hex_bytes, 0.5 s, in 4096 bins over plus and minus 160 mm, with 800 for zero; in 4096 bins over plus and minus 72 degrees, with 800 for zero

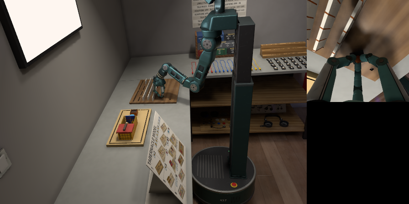R -48 947 1813, 0 100 0, 99 0 -11, 11, tips 0 -14 152, 13 7 152, -11 6 152. Base. Camera 992, -6 48 87, 99 11 0

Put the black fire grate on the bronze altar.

80080078D800800800FFF800800800800800800800800800800800800
